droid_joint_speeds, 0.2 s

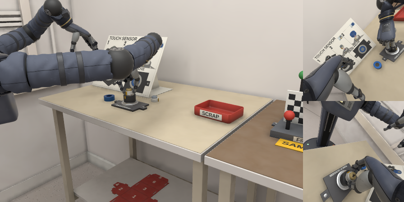R joints 90 20 -82 59 123 -98 -90, 555 -75 920, 0 0 -100, -69 72 0, 25, tips 15 26 124, 24 66 126, 6 67 125, -10 40 59, -21 40 54. L joints 105 45 -70 123 79 -102 74, 458 144 1063, 0 0 -100, -100 0 0, 96, tips 15 12 123, 21 -106 124, 4 -106 125, -13 -107 122, -28 -104 102. Torso joints 579. Base. Camera 30 -1017 1209, 53 79 -30, 82 -57 -3

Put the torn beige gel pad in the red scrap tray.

[0.09, 0.01, -0.03, 0.00, 0.08, -0.02, 0.04, 0.90, 0.002, 0.007, -0.002, 0.001, -0.006, -0.005, 0.000, 0.000, 0.000, 0.000, 0.002, -0.006, -0.001, 0.002, -0.007, 0.02, -0.01, 0.01, -0.01, 0.02, -0.02, 0.00, 0.00, 0.000, 0.000, 0.000, 0.000, 0.000, 0.000, 0.000, 0.000, 0.000, 0.000, 0.000, 0.000, 0.000, 0.000, 0.000, -0.009, 0.000, 0.000, 0.00]
